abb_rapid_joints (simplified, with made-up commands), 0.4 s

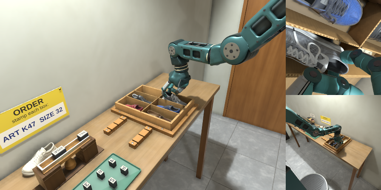R joints 32 31 55 -4 -99 -15, 515 -258 884, 43 -14 -89, 86 -24 45, 29, tips 0 30 107, 17 10 153, -16 10 153. Torso joints 813. Base. Camera 311 547 1356, 34 -80 -49, -93 -36 -6
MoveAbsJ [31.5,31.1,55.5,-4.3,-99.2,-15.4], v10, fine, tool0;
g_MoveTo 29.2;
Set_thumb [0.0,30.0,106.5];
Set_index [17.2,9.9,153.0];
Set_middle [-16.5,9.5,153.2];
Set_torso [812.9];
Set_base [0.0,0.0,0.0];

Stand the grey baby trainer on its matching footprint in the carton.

MoveAbsJ [31.5,31.8,52.2,-4.3,-96.7,-15.1], v40, fine, tool0;
g_MoveTo 14.3;
Set_thumb [0.0,29.9,106.6];
Set_index [8.0,4.8,148.9];
Set_middle [-6.8,4.4,148.2];
Set_base [-0.1,0.0,0.0];
